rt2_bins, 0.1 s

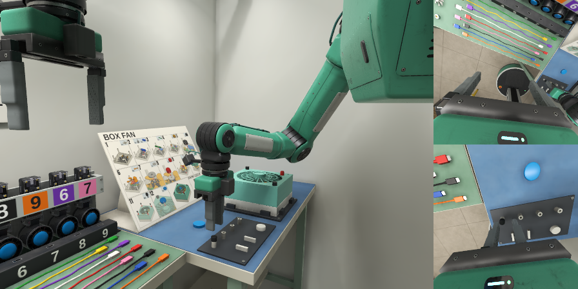R 412 -78 63, 0 -1 -100, -22 -98 1, 29. L 529 230 322, 0 0 -100, 0 -100 0, 110. Base. Camera 228 511 336, 29 -95 -13, -96 -30 1

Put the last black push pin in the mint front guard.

0 128 130 127 128 128 128 188 128 128 128 128 128 128 0 128 128 128
